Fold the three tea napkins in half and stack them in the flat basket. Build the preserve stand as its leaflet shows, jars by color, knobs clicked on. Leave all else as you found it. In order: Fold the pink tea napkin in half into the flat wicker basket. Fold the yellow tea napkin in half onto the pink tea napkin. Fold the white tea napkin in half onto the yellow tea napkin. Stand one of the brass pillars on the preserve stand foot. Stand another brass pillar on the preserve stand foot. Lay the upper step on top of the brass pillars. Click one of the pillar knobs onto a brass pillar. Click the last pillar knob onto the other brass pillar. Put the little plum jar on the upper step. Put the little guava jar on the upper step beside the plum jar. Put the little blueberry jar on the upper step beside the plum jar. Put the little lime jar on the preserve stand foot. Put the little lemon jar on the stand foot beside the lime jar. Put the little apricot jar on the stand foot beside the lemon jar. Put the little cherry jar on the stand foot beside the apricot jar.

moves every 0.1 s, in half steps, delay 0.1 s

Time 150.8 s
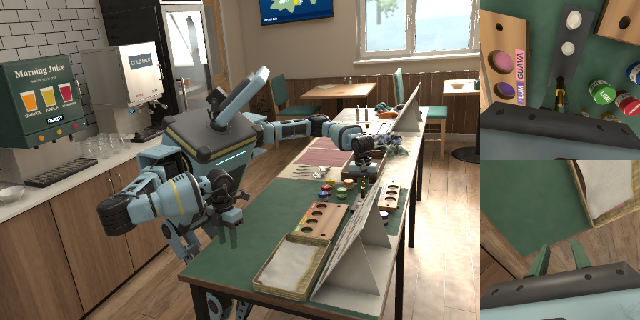C519 R472658515500600500574500432041e398612497 L614678625500600500412500547015e583619694

L500488500
L500482500
L500476500
L500470500
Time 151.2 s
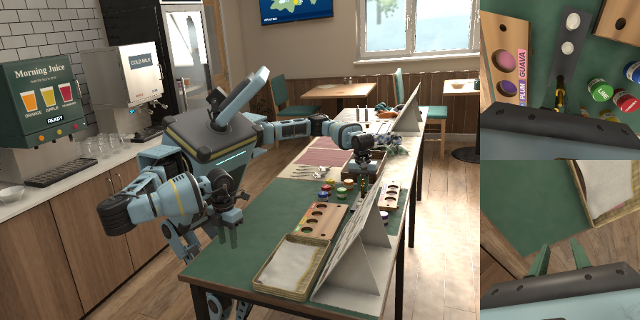C519 R472658515500600500574500432041e398612497 L614675625500600500412500547015e583618695

L500460498e500484500
L497452496e500480500
L488452486e503482492
L476456471e505486481
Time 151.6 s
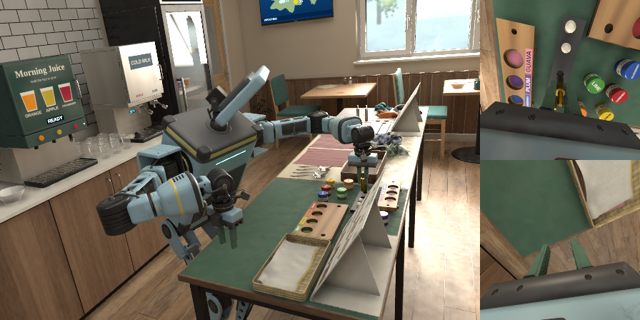C519 R472658515500600500574500432041e398612497 L613665623500600500412500547015e583614694

L459472451e508490471
L445492437
L438502432
L438500432
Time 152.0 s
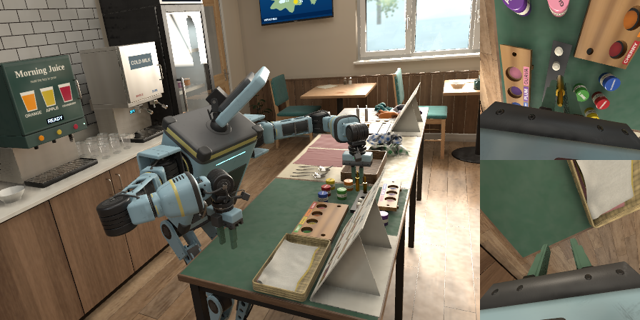C519 R472658515500600500574500432041e398612497 L602662610500600500412500547015e585613685

L438502434
L438502432e506496439
L440500432e503494437
L438500430e501498433
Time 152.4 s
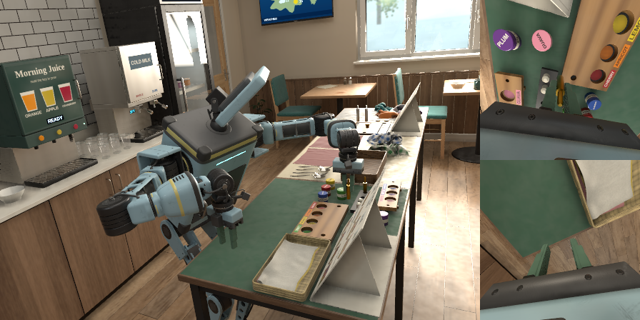C519 R472658515500600500574500432041e398612497 L589662595500600500412500547015e587613672

L438502432e498500430
L440500432e494500430
L440500432e490500427
L438500432e485498423
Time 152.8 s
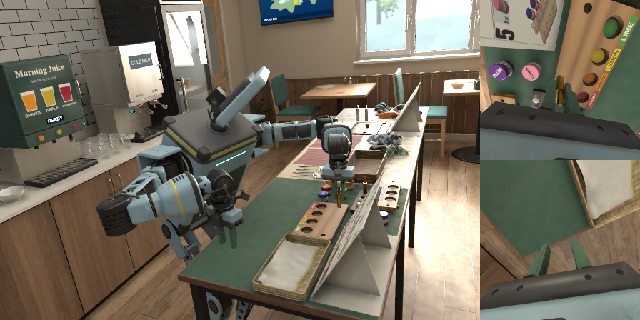C519 R472657515500600500574500432041e398612497 L575662580500600500412500547015e585613656

L438504432e481500424
L442504429e477500422
L448508426
L452512428
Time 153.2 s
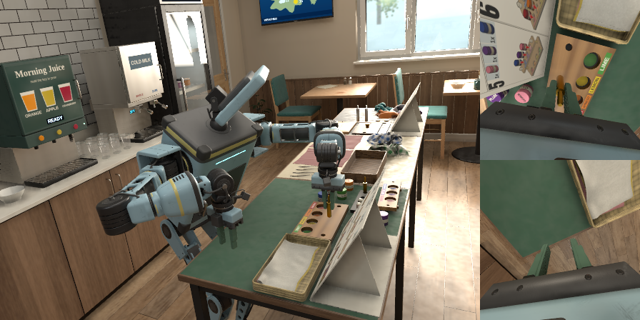C519 R472658515500600500574500432041e398612497 L562664564500600500412500547015e580613639

L464520440
L476530461
L489528481
L497520494
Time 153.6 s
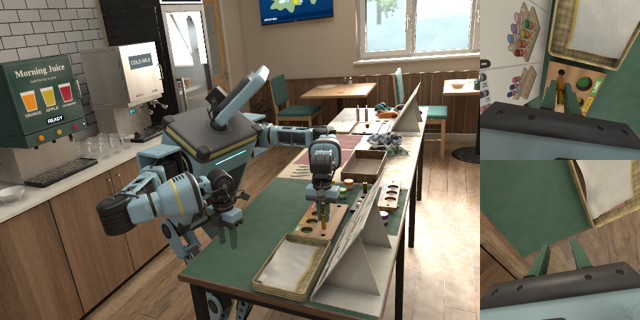C519 R472658515500600500574500432041e398612497 L557669555500600500412500547015e576616629

L500510500
hold
hold
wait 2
L498506502
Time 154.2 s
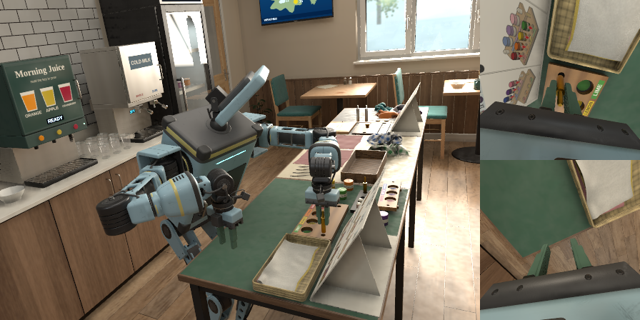C519 R472658515500600500574500432041e398612497 L557671555500600500412500547015e576617629

L496510501
L496510501
hold
L500502500
